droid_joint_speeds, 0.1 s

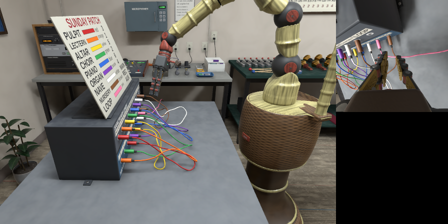R joints 26 10 36 82 36 45 -15, 653 -173 128, 36 29 -89, -49 -75 -45, 22. Torso joints 183. Base. Camera 897 823 494, -27 -87 -42, -95 30 -1

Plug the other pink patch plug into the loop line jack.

[0.06, -0.02, -0.24, 0.21, -0.96, -0.22, 1.91, 0.78, 0.000, 0.000, 0.000, 0.00]
